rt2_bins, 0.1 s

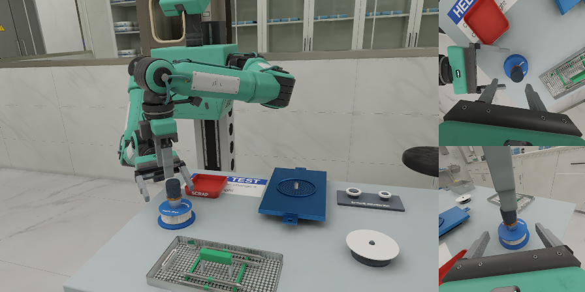R 719 189 61, 66 65 -37, 71 -71 1, 103. L 746 203 138, -1 -1 -100, 75 66 -2, 61. Base. Camera 1339 555 419, -89 -32 -33, -33 94 -5

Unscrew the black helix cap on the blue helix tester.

0 133 133 122 128 128 128 27 129 132 122 129 127 128 120 128 128 128
